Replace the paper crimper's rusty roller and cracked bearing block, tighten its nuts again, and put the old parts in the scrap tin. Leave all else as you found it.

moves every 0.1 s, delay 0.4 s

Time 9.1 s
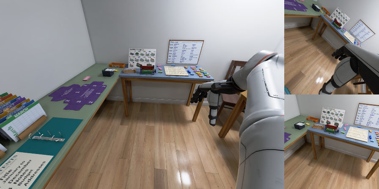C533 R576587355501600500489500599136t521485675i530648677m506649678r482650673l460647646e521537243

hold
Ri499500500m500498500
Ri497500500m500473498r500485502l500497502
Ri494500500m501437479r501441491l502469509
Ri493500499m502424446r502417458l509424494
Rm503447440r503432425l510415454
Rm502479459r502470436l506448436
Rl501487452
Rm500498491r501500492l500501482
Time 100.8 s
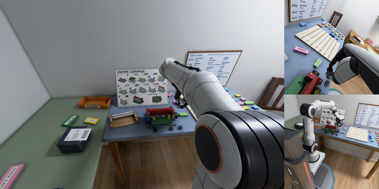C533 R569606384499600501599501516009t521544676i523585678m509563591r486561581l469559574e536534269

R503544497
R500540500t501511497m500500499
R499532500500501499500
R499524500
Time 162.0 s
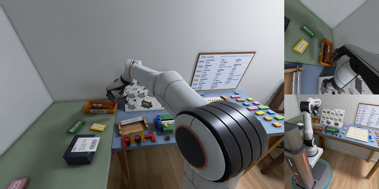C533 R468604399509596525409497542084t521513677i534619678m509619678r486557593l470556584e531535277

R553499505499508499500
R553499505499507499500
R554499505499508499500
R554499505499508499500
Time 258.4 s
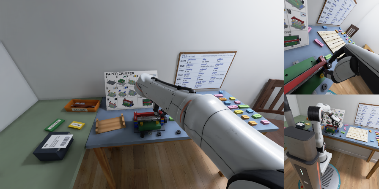C533 R536615371500600501585499553007t533545676i530590678m508557591r486554584l471554577e540535251

R470500496t522514497
R492500470t511509497
R517499461t508507498
R532500477t496500500
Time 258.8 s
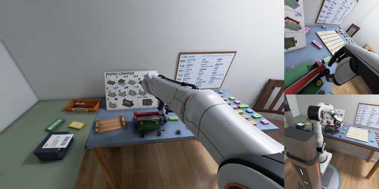C533 R534615381500600499585500553015t523534678i530584676m508557591r486554584l471554577e537534263

R531501501t492496502
R507500529t493495502
R483500538t495496501
R470501521
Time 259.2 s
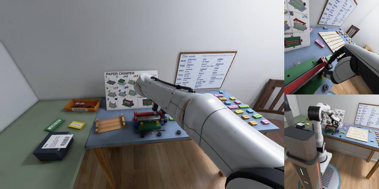C533 R534615371501600500585499553007t538546675i531592678m508557591r486554584l471554577e540535251

R471500498t515514498
R494499484t510510498
R516499485t508509498
R517500491t500502500
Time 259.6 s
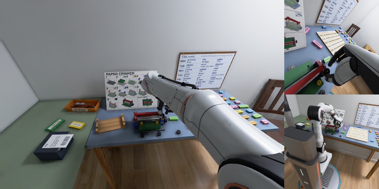C533 R534615382500600499585500553015t525535678i530584676m508557591r486554584l471554577e537534263

R507500495t495496501
Rt488491502
Rt484489501
R502500499t493494500
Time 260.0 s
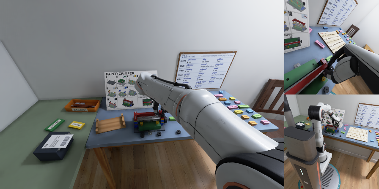C533 R533615377500600500585500553004t536547676i530587676m508557591r486554584l471554577e538534257

R513500494t502501500
R522499492t507504500
R506499512t505504500
R483500531
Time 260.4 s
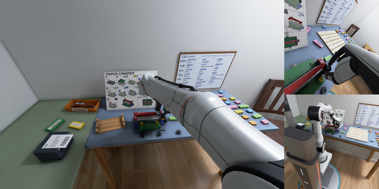C533 R534615376500600500585500553015t522536677i530587676m508557591r486554584l471554577e538534257

R469500520t510506499
R470499496t521518496
R493499470t511511497
R517499462
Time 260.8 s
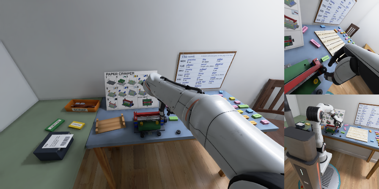C533 R537615378500600499585501553016t519533678i529584676m508557591r486554584l471554577e537534261

R531501477t496498501
R528500504t492494502
R508499530t493493502i500497499
R484500538t494495501
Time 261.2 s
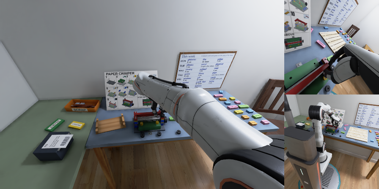C533 R531614374501600501585498553009t538548675i532597679m508557591r486554584l471554577e540534253

R470501521t505502500
R471500498t516515498
R493499484t508509498
R516499485t507508498
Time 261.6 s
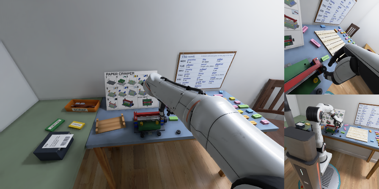C533 R537615378499600499585501553016t520533678i530584675m508557591r486554584l471554577e537534261

R517500491t499501499
R507500495t496496501
Rt490493501
Rt487491501
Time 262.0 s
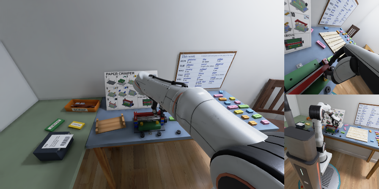C533 R531615378501600500585499553006t534545676i530587676m508557591r486554584l471554577e538534258

R500498499t491496500i493506502m501504515r500502507l499502507
R500489499t496499500i489512502
R498479499500501500500r500501506l500501505
R488477494500504500500i497504500m500501502l500500502
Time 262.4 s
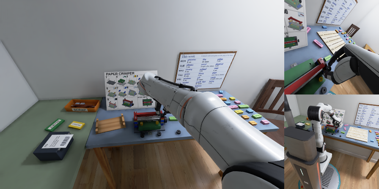C533 R534615376500600500585500553011t528540677i530587676m508557591r486554584l471554577e538534257

R477482486500508500500i501499500m500501501r500501502
R467490480500510500500i501498500
R461497478499511500500r499501502
R458501476499512500500r499501501
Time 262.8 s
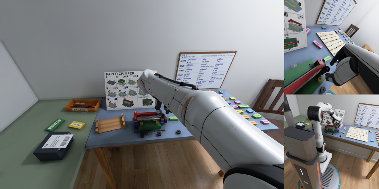C533 R533609376500600500586500551021t521537677i520598678m509561605r486555591l470555584e539534256

R457502476499512500500
R460507477498511501500l501500500
R464515480498511501500
R478528487498511501500
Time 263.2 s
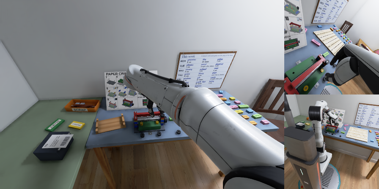C533 R518605367501600501593499537020t521537677i522597678m509562606r486556593l469555584e538534260

R491539494498510501500
R499540498499508501500
R501535499500505501500
R502527499500502501500
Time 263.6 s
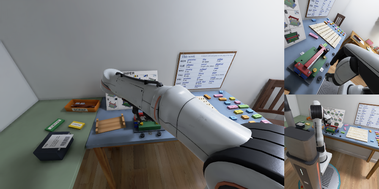C533 R502610358501600501598498520020t521537677i522596678m509562606r486557593l470555584e534534267

R501518499
R501509500
hold
hold
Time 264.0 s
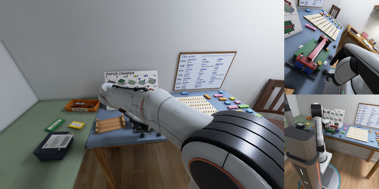C533 R501626357501600500599499510020t521537677i522596678m509562606r486557593l470555584e530534271

R500499499
R500501499
R502506499
R503512499
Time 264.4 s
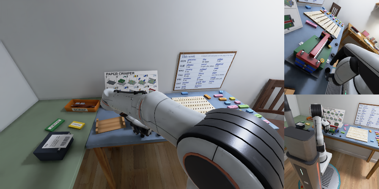C533 R501630357501600500599499510020t521537677i522596678m509562606r486557593l470555584e529534272

R502513499499500501500
R502510499
R502504499
hold
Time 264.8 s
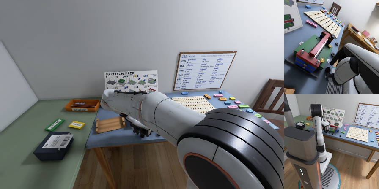C533 R501632357501600500599499510020t521537677i522596678m509562606r486557593l470555584e529534272

hold
R501500500501500500500t500506500i500494500
hold
Rt500505500i500494500
